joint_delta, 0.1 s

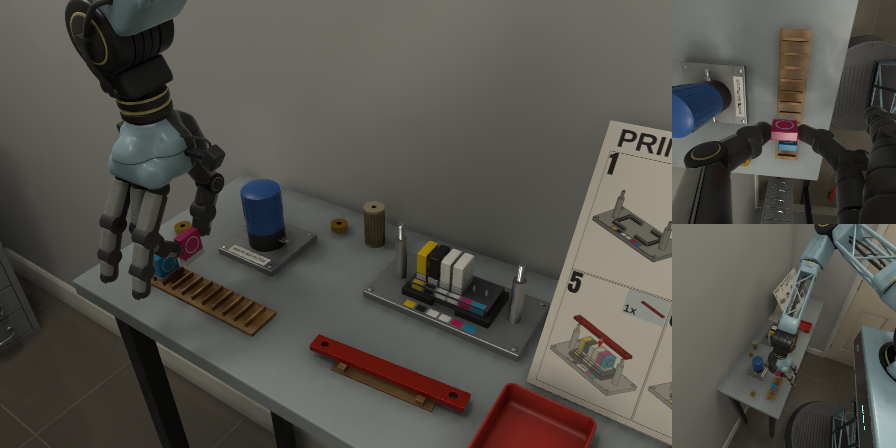R joints 61 77 41 135 56 -48 90, 435 -103 99, 6 -1 -100, -99 12 -6, 27, tips 0 -26 175, 30 103 173, 0 25 178, -30 104 172. Torso joints 804. Camera -22 -605 536, 71 42 -56, 47 -88 -6

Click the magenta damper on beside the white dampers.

R526436498483572562414485t500524491i500494503m500464483r500493503 T501
